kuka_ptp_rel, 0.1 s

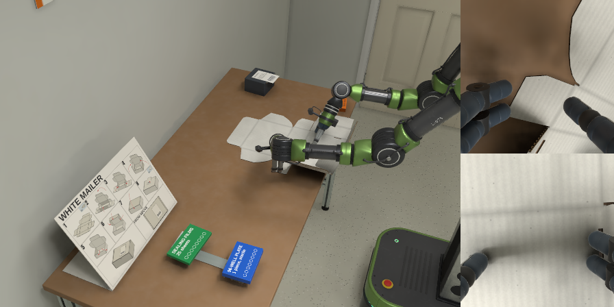R joints -12 12 82 36 -75 92, 591 -58 801, 27 -3 -96, 1 -100 4, 89, tips 0 -54 145, 12 53 147, -12 52 146. L joints 11 30 56 62 -77 93, 690 196 840, 15 -34 -93, 38 -84 38, 46, tips 0 33 145, 12 -31 147, -12 -31 146. Torso joints 646. Base. Camera 285 1591 2063, 30 -71 -63, -92 -39 0

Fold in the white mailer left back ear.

R: GRIP(91.1)
L: PTP_REL {A1 -0.02, A2 0.07, A3 -0.30, A4 0.06, A5 0.12, A6 -0.20}
L: GRIP(46.1)
